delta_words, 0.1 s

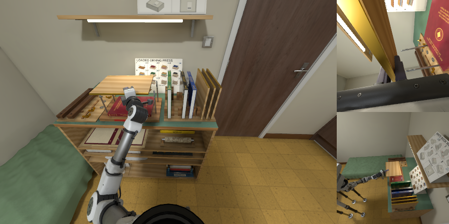R -222 311 569, -44 0 90, 1 100 0, 10. Base. Head 0 39. Camera 551, 0 63 78, 100 0 0

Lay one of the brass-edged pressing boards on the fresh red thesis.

R left 1 down 3 near 2 tipaway 1 tipleft 1 close 10 B500500500
